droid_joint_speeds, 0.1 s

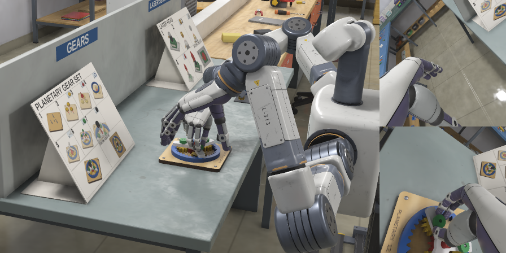R joints 131 53 -137 116 -51 37 144, 469 -165 54, 0 0 -100, 30 95 0, 19, tips 14 29 125, 24 63 125, 6 62 125, -10 43 56, -22 42 51. L joints 153 87 -88 107 100 -116 23, 322 457 339, 0 0 -100, -100 0 0, 96, tips 15 12 123, 21 -106 124, 4 -106 125, -13 -107 122, -28 -104 102. Torso joints 574. Camera 42 1581 828, 24 -90 -37, -96 -27 5

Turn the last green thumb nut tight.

[-0.78, -0.02, 0.89, -0.63, 0.68, 1.12, -1.83, 0.75, -0.001, -0.019, 0.002, -0.001, 0.021, 0.001, 0.000, 0.021, 0.004, 0.000, 0.000, 0.000, 0.000, 0.000, 0.000, -0.01, 0.00, -0.01, 0.00, 0.00, 0.01, 0.00, 0.00, 0.000, 0.000, 0.000, 0.000, 0.000, 0.000, 0.000, 0.000, 0.000, 0.000, 0.000, 0.000, 0.000, 0.000, 0.000, 0.001]
